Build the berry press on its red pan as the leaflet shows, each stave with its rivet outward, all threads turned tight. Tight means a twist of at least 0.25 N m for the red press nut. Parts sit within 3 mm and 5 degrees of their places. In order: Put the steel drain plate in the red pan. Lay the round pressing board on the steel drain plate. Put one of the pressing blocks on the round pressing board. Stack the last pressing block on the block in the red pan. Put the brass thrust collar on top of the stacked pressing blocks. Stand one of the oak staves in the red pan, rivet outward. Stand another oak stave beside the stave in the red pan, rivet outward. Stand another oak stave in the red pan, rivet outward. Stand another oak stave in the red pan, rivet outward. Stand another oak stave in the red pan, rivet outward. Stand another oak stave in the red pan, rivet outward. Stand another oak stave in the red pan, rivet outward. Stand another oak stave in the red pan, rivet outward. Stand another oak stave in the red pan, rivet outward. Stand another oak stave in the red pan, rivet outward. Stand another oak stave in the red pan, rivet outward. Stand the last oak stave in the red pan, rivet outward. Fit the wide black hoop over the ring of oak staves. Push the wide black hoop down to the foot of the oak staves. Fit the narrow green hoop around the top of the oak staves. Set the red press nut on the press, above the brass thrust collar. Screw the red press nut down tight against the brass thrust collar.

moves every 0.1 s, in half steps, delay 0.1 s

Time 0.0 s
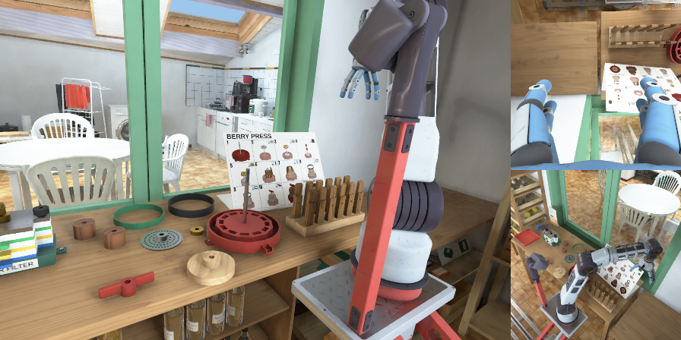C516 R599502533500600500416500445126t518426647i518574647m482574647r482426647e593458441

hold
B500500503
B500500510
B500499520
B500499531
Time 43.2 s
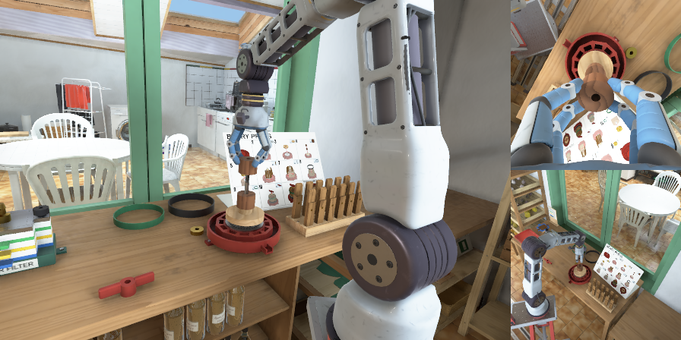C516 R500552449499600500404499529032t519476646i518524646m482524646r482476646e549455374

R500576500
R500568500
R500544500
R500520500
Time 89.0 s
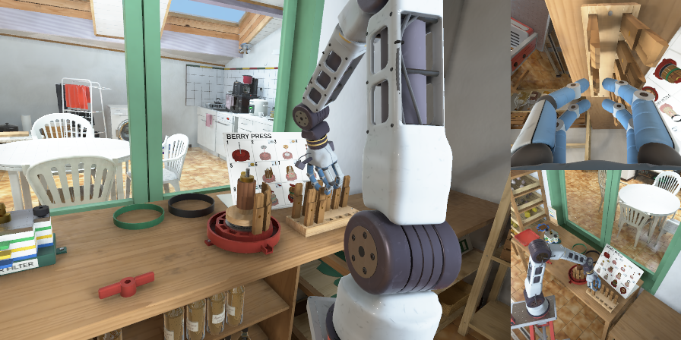C516 R563572468536590523445500584018t519483646i518517647m482517647r482483647e557456381

Ri500499500m500499500
R498502499t500503500i500496500m500496500r500504500
Rt500504500i500494500m500494500r500505500
R500502500t500504500i500494500m500494500r500505500
Rt500504500i500494500m500494500r500505500
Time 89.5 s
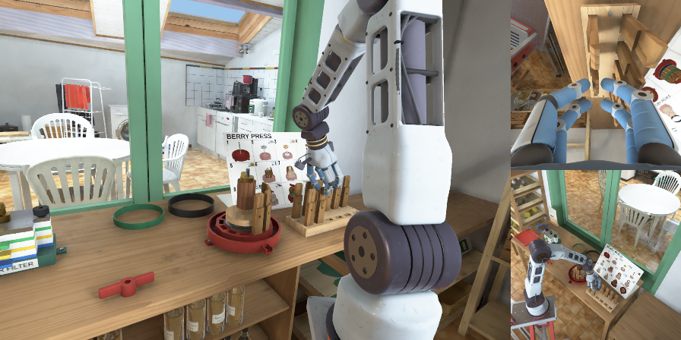C516 R563572468536590524445500584011t519486646i518513647m482513647r482486647e557456381

Rt500504500i500494500m500494500r500505500
Rt500499500i500499500m500494500r500505500
Rt500499500m500495500r500506500
Rt500504498i500494497m500496498r500503498
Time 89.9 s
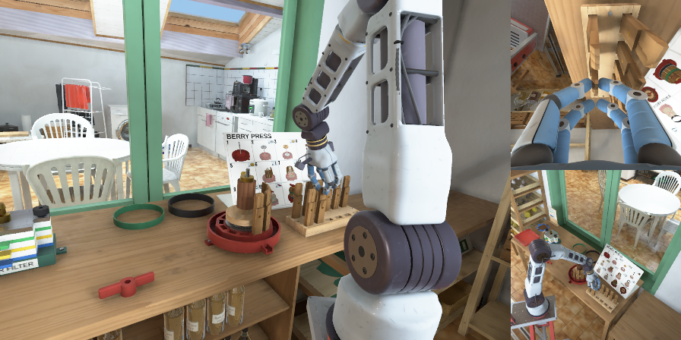C516 R563572468536590524445500584007t519487647i518511648m482507647r482492647e557456381

Rt500510497i500487495m500490495r500509495
R500498500t500513495i500481491m500484491r500515491
R500484500t500513494i500479490m500483490r500517491
R501466498m500484491r500516492
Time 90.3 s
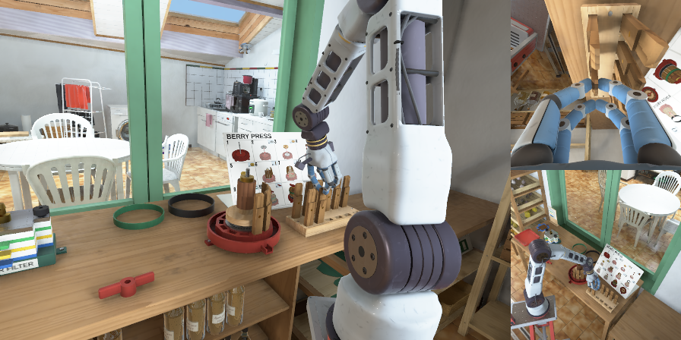C516 R563572468536590523445500584003t519489647i518509647m482505646r482494645e557456381

R508448488500494500500
R517442471498486499500
R518458451500470500500
R509484440500456500500
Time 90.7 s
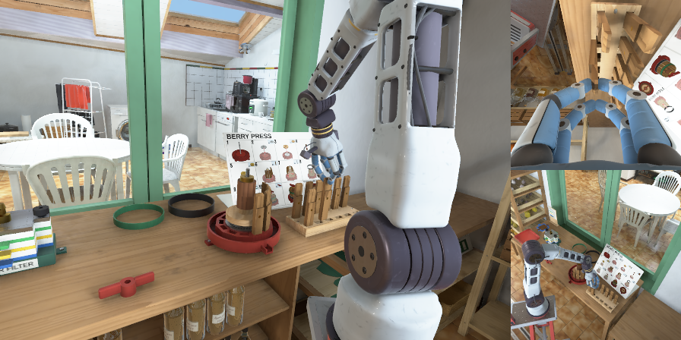C516 R566562463533591527437500578003t519489646i518509647m482504646r482494645e560453368

R478498439500440500500
R443502452498428499500
R419500470498420499500
R413500490498418499500
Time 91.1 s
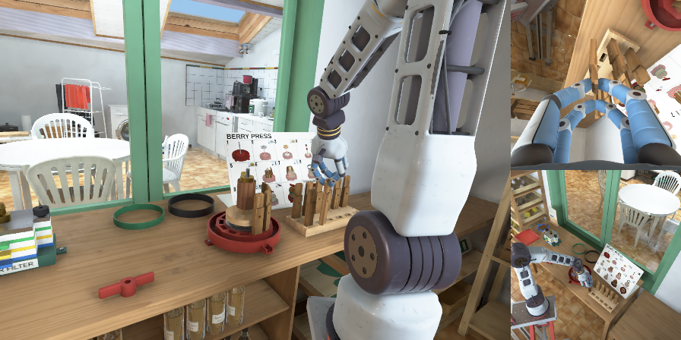C516 R556561453517590539408501540003t519489646i518509647m482504646r482494645e563452352

R414500510498420501500
R416500530499422502500
R418500539499422502500
R418500539499424502500
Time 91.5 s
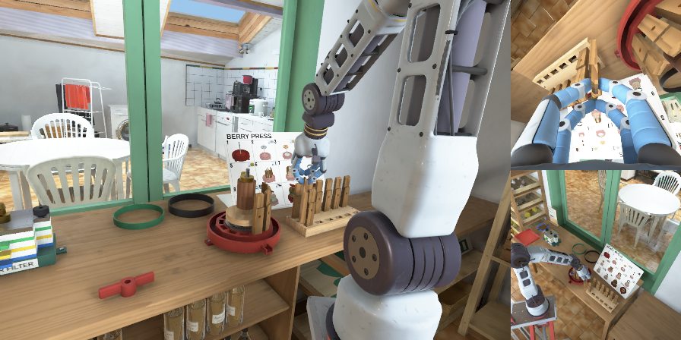C516 R538561457494591542401501485003t519489646i518509647m482504646r482494645e562452355

R417500541499424502500
R415500542500422500500
R412500543500420500500
R413502541499422502500
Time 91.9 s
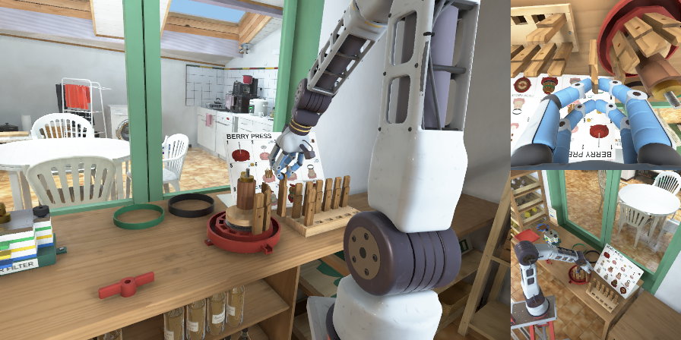C516 R520561465474591532423501436003t519489646i518509647m482504646r482494645e559453368

R418502539499426502500
R436502519499446502500
R459504498500470500500
R479502488500488500500
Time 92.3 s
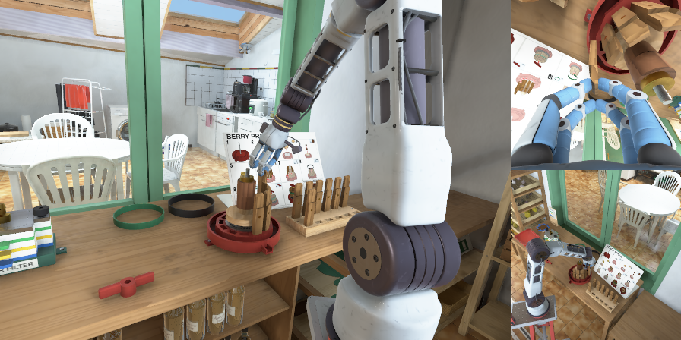C516 R507562469463591520452500412003t519489646i518509647m482504646r482494645e554456379

R488504492500494500500
hold
hold
hold
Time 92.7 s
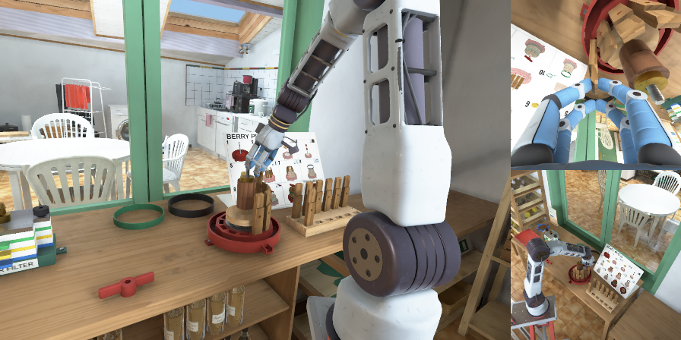C516 R505562468463591519455500411003t519489646i518509647m482504646r482494645e554456379

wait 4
R496498491499498502500
R493498481
R492504483501498502500
R495510494
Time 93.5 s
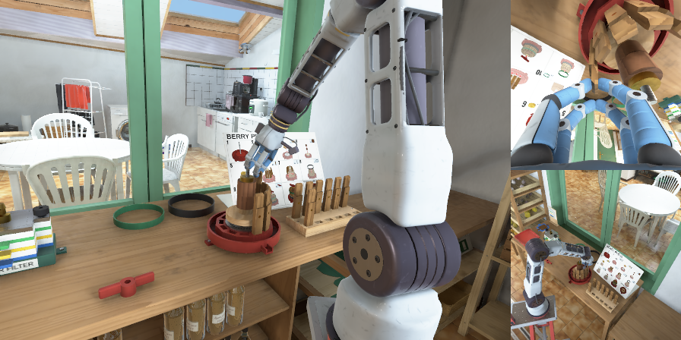C516 R504562465462591519456500410003t519489646i518509647m482504646r482494645e554456378

R500518500
R502522501
R500518500
hold
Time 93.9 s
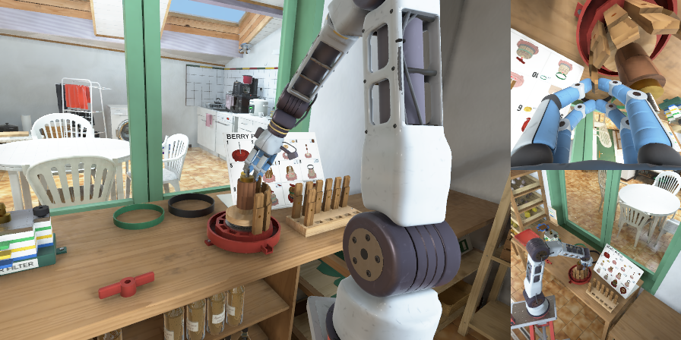C516 R504566465461590519456500410003t519489646i518509647m482504646r482494645e554456379

R500502500
hold
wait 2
R500510500t500507497i500490496m500492496r500508496
R500518500t500501500i500499500m500499500r500501500
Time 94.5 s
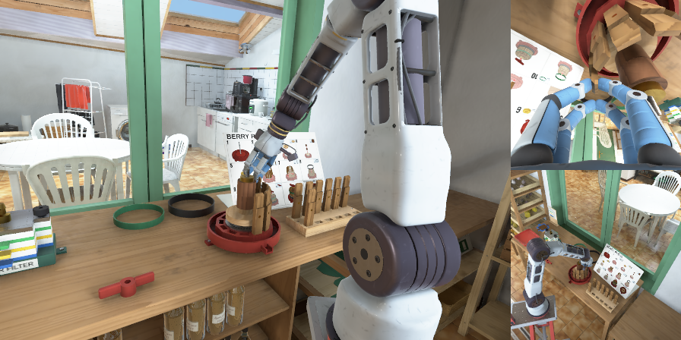C516 R504566465461590519456500410003t519489646i518509647m482504646r482494645e554456379

R500518500t500499500i500501500m500501500r500499500
R500510500
R500506500t500499499i500500499m500500499r500499499
R501502502i500501500m500501500
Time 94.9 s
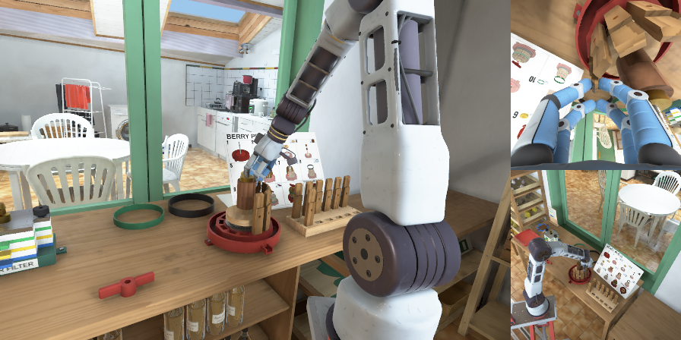C516 R504570465461590519456500410007t519487647i518511647m482506646r482492646e553457381

Rt500495500i500505500m500505500r500495500
R499498502t500493500i500508499m500509500r500493501
R500484500500504500500t500496500i500506499m500509500r500493501
R502470499500510500500
